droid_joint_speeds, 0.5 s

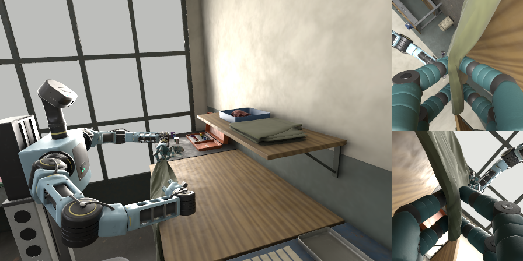R joints 68 62 -81 83 -21 72 43, 482 -170 127, -10 96 -25, -65 13 75, 0, tips 19 -8 132, 19 8 133, -19 1 130, -19 -13 131. L joints 63 55 -68 78 -34 82 50, 483 166 126, -21 -92 -34, 67 12 -74, 0, tips 19 5 132, 19 -8 132, -19 -8 133, -19 8 133. Torso joints 555. Base. Camera 402 -990 589, 24 94 -25, 96 -27 -8

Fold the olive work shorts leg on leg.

[0.07, -0.24, -0.10, -0.38, -0.02, 0.14, 0.41, 1.00, 0.000, 0.000, 0.000, 0.000, 0.000, 0.000, 0.000, 0.000, 0.000, 0.000, 0.000, 0.000, 0.04, -0.25, -0.08, -0.45, 0.05, 0.15, 0.28, 1.00, 0.000, 0.000, 0.000, 0.000, 0.000, 0.000, 0.000, 0.000, 0.000, 0.000, 0.000, 0.000, 0.000, 0.000, 0.000, 0.000]
